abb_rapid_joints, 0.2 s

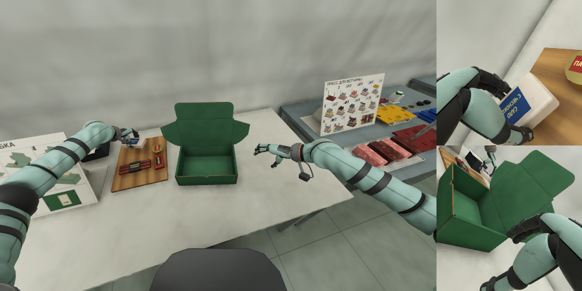R joints 28 63 -32 112 94 -42 -10, 470 -186 940, 20 28 -94, 54 77 34, 70, tips 12 -3 105, 18 80 106, 3 81 105. L joints 46 57 -39 64 77 -49 20, 625 422 877, 7 0 -100, -100 6 -7, 51, tips 12 -8 104, 18 -71 105, 3 -72 105. Torso joints 283. Base. Head 0 43. Camera 121 1 1409, 67 0 -74, 0 -100 0
T_ROB_R: MoveAbsJ [28.2,63.3,-32.3,112.3,93.8,-42.4,-9.9], vmax, fine, tool0;
T_ROB_R: g_MoveTo 70.4;
T_ROB_R: Set_thumb [12.3,-2.6,104.6];
T_ROB_R: Set_index [17.9,80.2,105.8];
T_ROB_R: Set_middle [3.3,80.6,105.4];
T_ROB_L: MoveAbsJ [45.6,56.9,-38.9,63.5,77.2,-49.2,19.9], vmax, fine, tool0;
T_ROB_L: g_MoveTo 50.8;
T_ROB_L: Set_thumb [12.4,-8.1,104.4];
T_ROB_L: Set_index [17.9,-71.1,105.2];
T_ROB_L: Set_middle [3.3,-71.7,105.1];
Set_torso [282.6];
Set_base [0.0,0.0,0.0];
Set_head [-0.1,42.9];

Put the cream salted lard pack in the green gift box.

T_ROB_R: MoveAbsJ [28.1,63.3,-32.3,112.4,93.7,-42.4,-9.9], vmax, fine, tool0;
T_ROB_R: g_MoveTo 70.5;
T_ROB_R: Set_thumb [12.4,-2.5,104.6];
T_ROB_R: Set_index [17.9,80.4,105.7];
T_ROB_R: Set_middle [3.3,80.9,105.4];
T_ROB_L: MoveAbsJ [43.7,63.3,-38.3,77.9,75.1,-55.3,33.2], vmax, fine, tool0;
T_ROB_L: g_MoveTo 35.9;
T_ROB_L: Set_thumb [12.7,-19.1,103.5];
T_ROB_L: Set_index [17.6,-64.4,104.6];
T_ROB_L: Set_middle [3.3,-67.0,104.2];
Set_base [0.1,0.1,0.0];
